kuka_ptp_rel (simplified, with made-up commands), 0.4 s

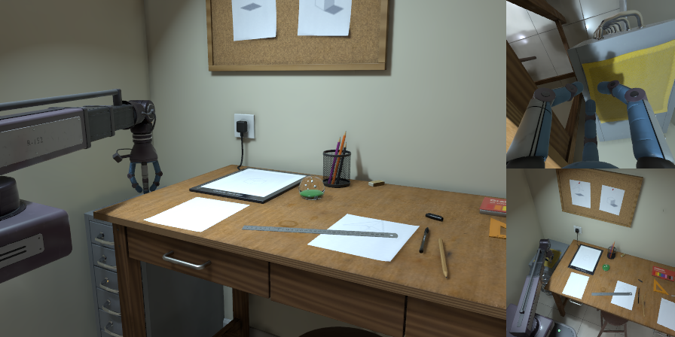R joints -19 104 104 0 -90 -27, 662 211 723, 0 0 -100, 70 72 0, 26, tips 0 -21 147, 18 10 146, -18 10 146. Torso joints 489. Camera -337 -832 1112, 82 52 -23, 53 -85 -2

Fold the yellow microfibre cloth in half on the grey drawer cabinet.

PTP_REL {A1 -0.53, A2 -3.1, A3 -3.1, A4 -0.04, A5 0.00, A6 1.03}
GRIP(26.2)
